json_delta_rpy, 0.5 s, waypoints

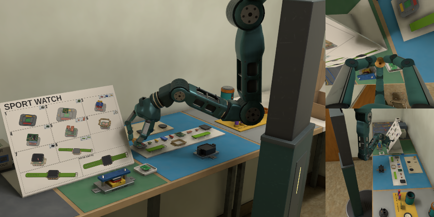R 360 199 101, 28 22 -94, -91 -26 -33, 21, tips 0 -18 152, 16 10 152, -16 10 152. Base. Camera -474 1323 694, 51 -80 -32, -83 -56 5

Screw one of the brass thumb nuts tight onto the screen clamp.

{"arm": {"position": {"x": -42.6, "y": 111.7, "z": -19.5}, "rotation": {"roll": -11.5, "pitch": 13.7, "yaw": 20.4}, "grip": 0.04, "thumb": {"thumb_x": 0.0, "thumb_y": 9.7, "thumb_z": -4.2}, "index": {"index_x": -12.1, "index_y": -7.5, "index_z": -6.1}, "middle": {"middle_x": 12.8, "middle_y": -7.3, "middle_z": -6.2}}}
